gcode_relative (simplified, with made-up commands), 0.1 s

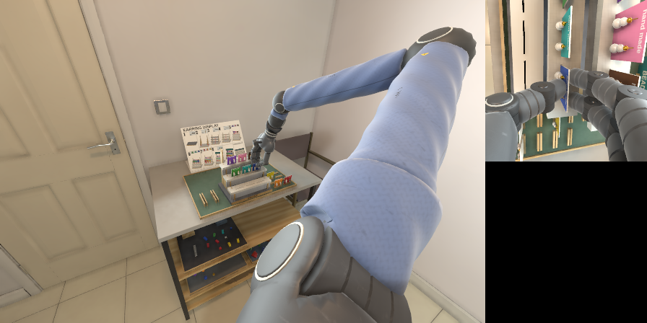R 431 -890 172, 34 -2 -94, 77 -56 29, 0, tips 0 -11 176, 15 11 178, -15 10 178. Base. Head -62 28. Camera 94 -90 654, 41 -77 -48, -88 -47 0

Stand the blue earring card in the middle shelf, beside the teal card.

G91 G1 X0.0 Y0.0 Z0.0 A0.0 B0.0 C0.0 S3.9
M100 (thumb) 0.0 -1.5 -0.7
M100 (index) 0.0 2.5 -0.7
M100 (middle) 0.0 1.5 -0.8
